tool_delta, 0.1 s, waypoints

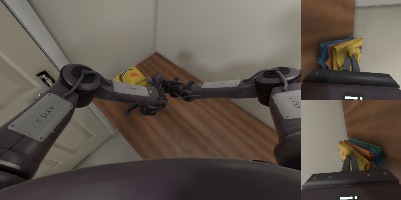R -11 619 513, -63 47 62, 29 88 -37, 4. L -105 618 438, -46 47 76, -29 -88 37, 4. Base. Camera 720, 0 85 52, 100 0 0

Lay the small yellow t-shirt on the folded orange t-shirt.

R501502500498499500502 L500497500500500500496 B500500500
